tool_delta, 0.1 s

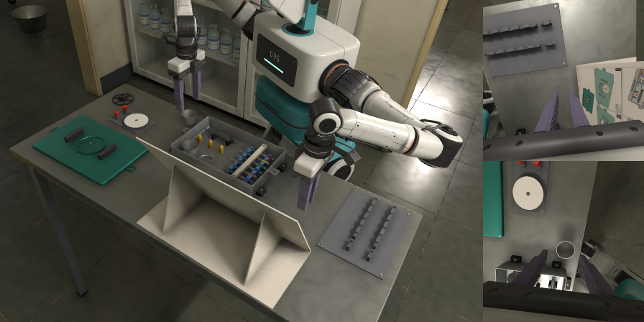R -137 775 1173, 0 100 -1, 55 1 83, 74. L 199 752 714, 0 100 0, -55 0 -83, 23. Base. Camera 1714, 3 66 75, 100 -5 0

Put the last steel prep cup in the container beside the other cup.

R505505525499500500500 L500500500500500500500 B500500500
